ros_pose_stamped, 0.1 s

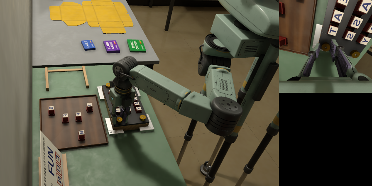R 622 58 59, 0 1 -100, -97 -26 0, 32. Base. Camera 881 838 879, -30 -71 -63, -95 28 14
pose: {position: {x: 0.6224, y: 0.0576, z: 0.0591}, orientation: {x: -0.794, y: 0.608, z: 0.002, w: 0.003}}
gripper: {position: 0.0315}
base: {forward: 0.0000, left: 0.0000, turn_left: 0.000}

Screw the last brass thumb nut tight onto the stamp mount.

pose: {position: {x: 0.6224, y: 0.0582, z: 0.0592}, orientation: {x: -0.923, y: 0.386, z: 0.000, w: -0.001}}
base: {forward: -0.0001, left: -0.0001, turn_left: 0.000}
